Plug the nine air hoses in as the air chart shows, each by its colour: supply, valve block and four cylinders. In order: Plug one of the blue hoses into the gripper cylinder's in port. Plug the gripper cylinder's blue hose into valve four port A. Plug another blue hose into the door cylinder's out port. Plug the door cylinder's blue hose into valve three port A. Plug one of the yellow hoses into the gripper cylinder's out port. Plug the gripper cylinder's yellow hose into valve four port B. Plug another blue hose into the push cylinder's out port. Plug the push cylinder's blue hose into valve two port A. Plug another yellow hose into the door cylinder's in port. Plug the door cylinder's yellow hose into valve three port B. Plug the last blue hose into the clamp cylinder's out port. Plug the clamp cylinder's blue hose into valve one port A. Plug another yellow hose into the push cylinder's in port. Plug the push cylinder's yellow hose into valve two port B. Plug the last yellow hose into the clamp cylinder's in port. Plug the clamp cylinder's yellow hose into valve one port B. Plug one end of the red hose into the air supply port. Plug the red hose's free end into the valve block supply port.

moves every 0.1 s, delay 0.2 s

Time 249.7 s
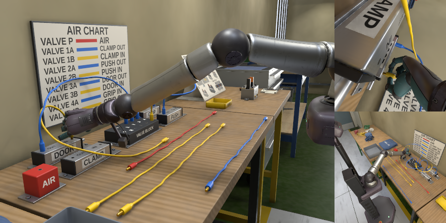C514 R419575485438540568427502432002t516535605i521558608m507545563r490543555l478542551e543507446

R504514504t505522487i505477483
R505516504t506525484i506475482
R505516505
R505516505
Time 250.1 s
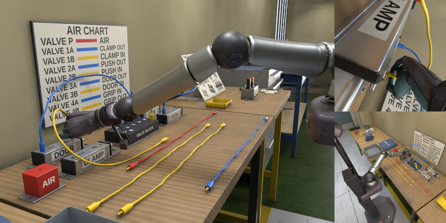C514 R419577485438539568427502432001t514536604i518558607m507545563r490543555l478542551e543509446

R504512504
R503507503
R502504502
R501501501
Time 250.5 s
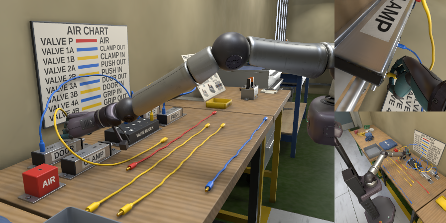C514 R419577485438540568427502432000t514536604i518559607m507545563r490543555l478542551e543509446

hold
R502502501501500500500
R502502502
hold
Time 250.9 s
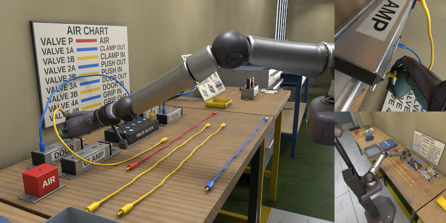C514 R419577485439540568427503432000t515536604i518558607m507545563r490543555l478542551e543508446

hold
R501499500500500500500
hold
hold
hold
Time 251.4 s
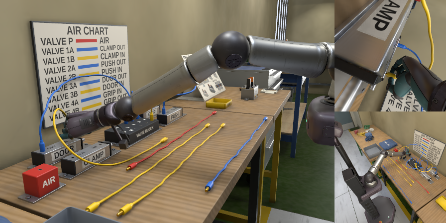C514 R419576485438540568427503432001t515536604i518558607m507545563r490543555l478542551e543508446

R501499500
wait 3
Rt506524485
Rt505517491i504482489m500500503r499499502l500499501
Rt503503500i501496497m500498507r500499504l501499503
Rt502494502i499506500m500499507r500498509l501498508
R501499501t502493502i499507500m500500506r500499505l500498505
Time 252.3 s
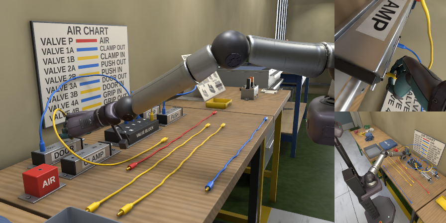C514 R419576485438540568427503432001t515535605i518558608m507545564r490543557l478541551e543508446

Rt502493501i499507500m499500506l500499503
Rt501497500i500503500r500500502l500500502
Rt500500499
Ri500499500m500501501
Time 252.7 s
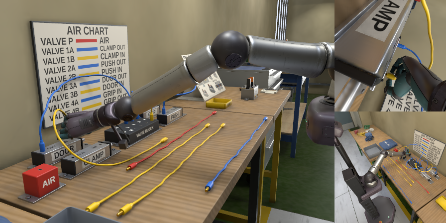C514 R419576485438540568427503432012t518528607i517566608m506543573r490541563l478539557e543508446

Rt500501500r500499501
Rr500499501
R502497501498501500500m500500501
R501496502496502500500
R501496502
hold
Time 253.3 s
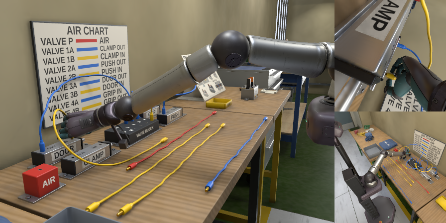C514 R419576485438540568427503432011t518528607i518566608m506544574r490540566l478539559e543508446

hold
hold
hold
R501497501t500505500i501495500
R501496502
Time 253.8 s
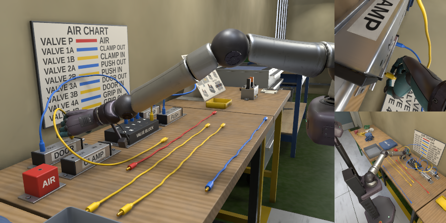C514 R419576485439542568426501433011t518529607i518566608m506543574r490540566l478539559e543507447

R501496502i500495500
R501497502t500498500i500495500
Ri500495500
Rt500501498i501497498m500500499
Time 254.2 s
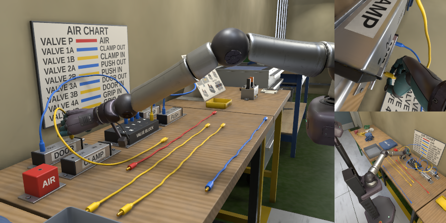C514 R419575485439542568426501433005t518533607i518561608m506543574r490540566l478539559e543506447

Rt501510495i502491494m500500497r500500498l501500498
Rt502517492i503486491m500500497r500500497
Rt502517492i503485492m500500497r500500497l501500497
Rm500500497r500500497
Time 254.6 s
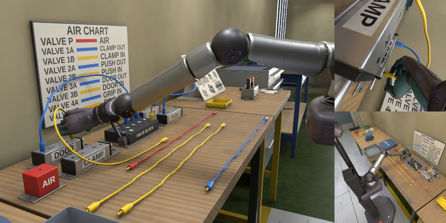C514 R419575485440542568426501433003t518533605i519558607m506544572r490540565l479539558e543506447

Rm500500497r500500497l500500498
Rt501516492i503484491m500500497r500500497l500500498
Rm500500497r500500497l500500498
hold
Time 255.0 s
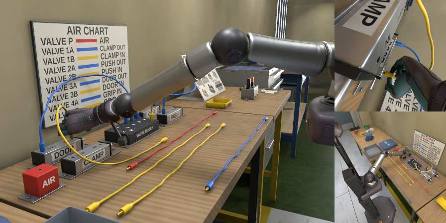C514 R419575485440542568426501433001t518534606i518558607m506544568r490540561l479539555e543506448

R501498501t502516491m500500497r500501498l500501498
R502495500
R502491500
R502486499m500501498r499501499l500501499
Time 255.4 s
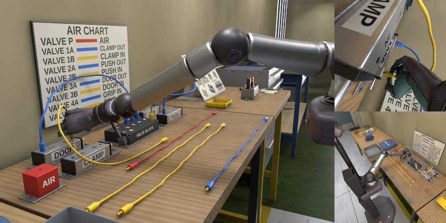C514 R419575485440542568426501433001t518535606i519558608m506544565r490540558l479540553e543506448

R502484499
R502486499
R502491500r500501499l500501499
hold
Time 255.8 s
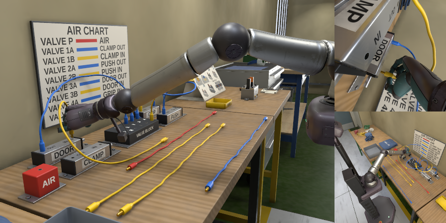C514 R419570485439542568426501433002t518535606i519558608m506545563r490541557l478541552e544503448

hold
hold
hold
hold
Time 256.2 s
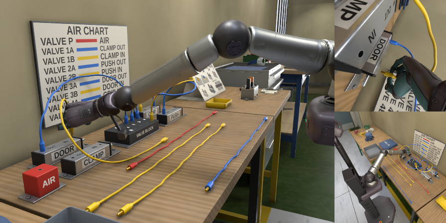C514 R419569485440542568426501433002t518535606i519558608m506545562r490542556l478542551e544501448

hold
R502498500
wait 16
R501500500
R501502500499500501500
R501505500
R501506500500500502500
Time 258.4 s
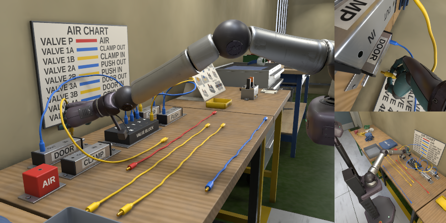C514 R419569485439542568426501433002t518535606i519558608m506545562r490542556l478542551e544501448

R501505500
R501504500
R501502500
R502502500
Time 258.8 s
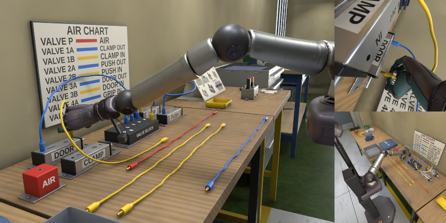C514 R419572485439541568426499433002t518535606i519558608m506545562r490542556l478542551e544504447

R502502500
R502502500
R501502500
R501502500
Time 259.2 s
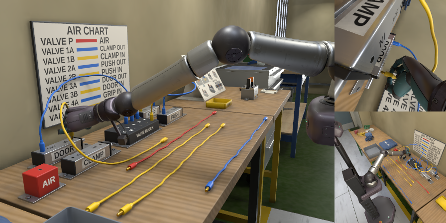C514 R419573485439541568426499433002t518535606i519558608m506545562r490542556l478542551e544505446

R501503501
R502505501
R502506501
R501499500
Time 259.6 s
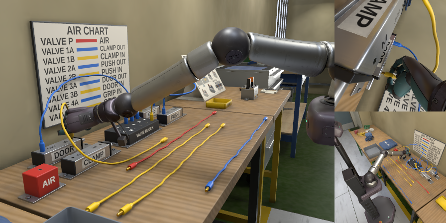C514 R419573485439541568426499433002t517535606i519558608m506545562r490542556l478542551e543506446

R502498501
hold
hold
hold
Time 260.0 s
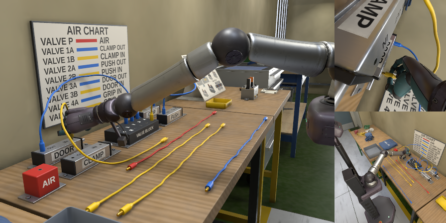C514 R419574485439541568426499433002t517535605i519558608m506545562r490542556l478542551e544506446

hold
hold
hold
hold
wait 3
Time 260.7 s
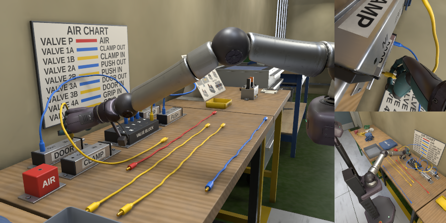C514 R419573485439541568426499433002t517535605i519558608m506545562r490542556l478542551e544506446

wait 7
R503502502t503519489i504481487r500501500
R504505503t504525484i505476482
R504508503t504525483i505475481
R504511503t504525483
R505513504
